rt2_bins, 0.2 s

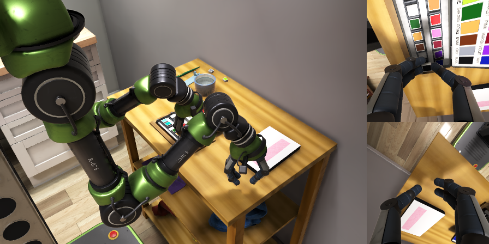R 424 -378 62, 0 0 -100, -65 76 0, 25, tips 0 -21 145, 12 21 147, -12 20 147. L 436 -126 44, 0 0 -100, 96 -28 0, 12, tips 0 14 145, 12 -13 146, -12 -16 147. Base. Camera -32 -770 771, 43 63 -65, 79 -61 -6

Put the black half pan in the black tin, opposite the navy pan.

0 128 128 128 128 128 128 205 128 128 128 128 128 128 128 128 128 125 126 125 129 127 127 255 128 128 128 128 128 128 128 128 128 128 128 128
